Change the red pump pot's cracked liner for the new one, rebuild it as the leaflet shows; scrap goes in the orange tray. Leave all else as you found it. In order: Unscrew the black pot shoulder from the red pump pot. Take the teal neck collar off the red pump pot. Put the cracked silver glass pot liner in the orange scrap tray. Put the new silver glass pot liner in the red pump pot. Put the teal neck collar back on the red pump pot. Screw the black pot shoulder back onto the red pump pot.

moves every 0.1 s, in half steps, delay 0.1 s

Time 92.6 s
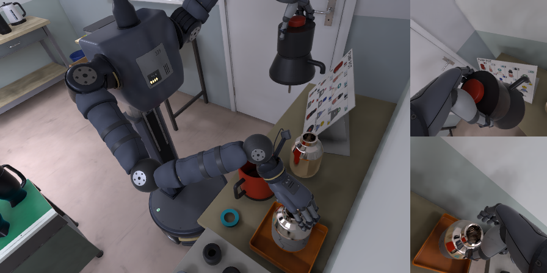C544 R535658336501600500574500433078t515500624i521593626m504593626r488594622l472595607e438629353 L559588454500600500415500447096t515508623i521386618m504388623r488392621l471394601e527536520

R535488585500474500500
R540502598500472500500 Lr500503501
R542504599500470500500e535496530
R542504599500470500500e537492531
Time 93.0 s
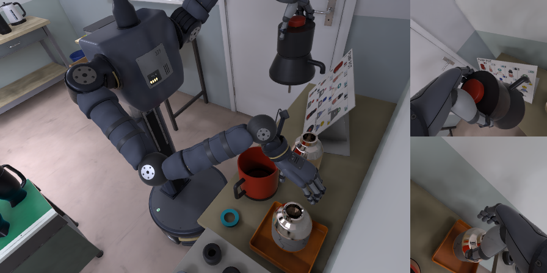C544 R542654352501600500584499446079t515500624i521594626m504594626r488595622l472596607e444628357 L559588454500600500415500447096t515508623i521386618m504388623r488392621l471394601e527536520

R541504601500470500500
R541502601500470500500
R541502601500470500500
R541502601501470498500e539472530
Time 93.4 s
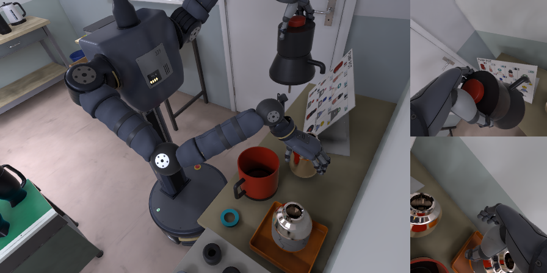C544 R553655376500600500595500469079t515500624i521594626m504594626r488595622l472596607e454626367 L559588454500600500415500447096t515508623i521386618m504388623r487392621l471394601e527536520

R541504601503470499500e540452517
R537502590503472499500e541444516
R533502580500476500500e539446521
R524500560500482500500e531456520
